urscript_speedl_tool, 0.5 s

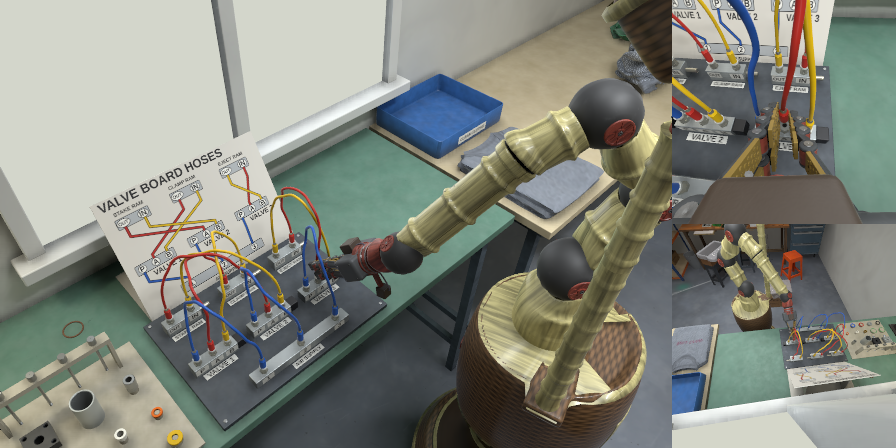R -39 949 853, -57 67 48, 64 0 77, 12. Base. Camera 1049, 0 69 72, 100 1 0

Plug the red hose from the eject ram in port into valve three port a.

speedl(in_tool([-0.015, 0.001, 0.011, 0.00, 0.00, 0.00]), a=5)
rq_move(255)
set_base([0.000, 0.000, 0.000])
